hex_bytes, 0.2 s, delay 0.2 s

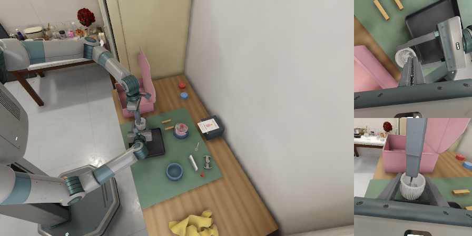R -170 937 661, -13 34 93, 99 0 14, 65. L -173 888 641, 7 99 -13, -6 -13 -99, 3. Base. Camera 989, 5 80 60, 100 -6 0

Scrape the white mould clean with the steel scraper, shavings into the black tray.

80080080080080080090C82281B7407E17EC862FFF800800800
